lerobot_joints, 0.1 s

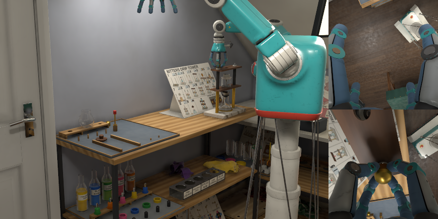R joints 66 96 -62 93 -79 91 98, 410 -537 1156, 0 -2 -100, -9 100 -2, 20, tips 0 -17 123, 17 0 123, 0 16 123, -17 0 122. L joints 138 34 -139 27 -23 115 -79, 503 240 1467, 0 0 -100, 0 -100 0, 126, tips 0 73 123, 73 0 123, 0 -73 123, -73 0 123. Torso joints 561. Base. Camera -50 1853 1493, 30 -92 -24, -95 -31 0
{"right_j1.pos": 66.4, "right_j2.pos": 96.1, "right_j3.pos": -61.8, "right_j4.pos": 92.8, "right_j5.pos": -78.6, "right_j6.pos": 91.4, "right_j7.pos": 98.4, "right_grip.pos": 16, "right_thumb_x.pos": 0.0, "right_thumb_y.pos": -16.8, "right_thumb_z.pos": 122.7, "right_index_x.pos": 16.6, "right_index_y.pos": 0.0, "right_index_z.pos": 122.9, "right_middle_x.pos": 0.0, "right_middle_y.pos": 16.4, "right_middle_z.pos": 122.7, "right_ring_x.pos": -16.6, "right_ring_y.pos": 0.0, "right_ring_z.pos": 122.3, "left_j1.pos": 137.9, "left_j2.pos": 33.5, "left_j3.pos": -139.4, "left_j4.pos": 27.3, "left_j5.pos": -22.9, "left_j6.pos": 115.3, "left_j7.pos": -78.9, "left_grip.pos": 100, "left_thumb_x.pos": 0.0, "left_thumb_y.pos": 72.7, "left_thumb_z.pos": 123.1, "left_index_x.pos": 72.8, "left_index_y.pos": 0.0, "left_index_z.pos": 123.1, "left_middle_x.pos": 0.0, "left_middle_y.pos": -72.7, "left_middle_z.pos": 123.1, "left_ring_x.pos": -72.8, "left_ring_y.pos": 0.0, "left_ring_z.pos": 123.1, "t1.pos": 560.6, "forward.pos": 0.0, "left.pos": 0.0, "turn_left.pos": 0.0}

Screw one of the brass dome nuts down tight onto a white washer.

{"right_j1.pos": 66.6, "right_j2.pos": 95.8, "right_j3.pos": -61.9, "right_j4.pos": 92.0, "right_j5.pos": -78.4, "right_j6.pos": 92.1, "right_j7.pos": 125.9, "right_grip.pos": 4, "right_thumb_x.pos": 0.0, "right_thumb_y.pos": -5.3, "right_thumb_z.pos": 116.9, "right_index_x.pos": -1.4, "right_index_y.pos": -1.0, "right_index_z.pos": 112.9, "right_middle_x.pos": 0.0, "right_middle_y.pos": -0.7, "right_middle_z.pos": 113.7, "right_ring_x.pos": -1.0, "right_ring_y.pos": -1.0, "right_ring_z.pos": 114.4, "left_j1.pos": 137.9, "left_j2.pos": 33.5, "left_j3.pos": -139.4, "left_j4.pos": 27.4, "left_j5.pos": -22.9, "left_j6.pos": 115.2, "left_j7.pos": -78.8, "left_grip.pos": 100, "left_thumb_x.pos": 0.0, "left_thumb_y.pos": 72.7, "left_thumb_z.pos": 123.1, "left_index_x.pos": 72.8, "left_index_y.pos": 0.0, "left_index_z.pos": 123.1, "left_middle_x.pos": 0.0, "left_middle_y.pos": -72.8, "left_middle_z.pos": 123.1, "left_ring_x.pos": -72.8, "left_ring_y.pos": 0.0, "left_ring_z.pos": 123.1, "t1.pos": 560.7, "forward.pos": 0.0, "left.pos": 0.0, "turn_left.pos": 0.0}
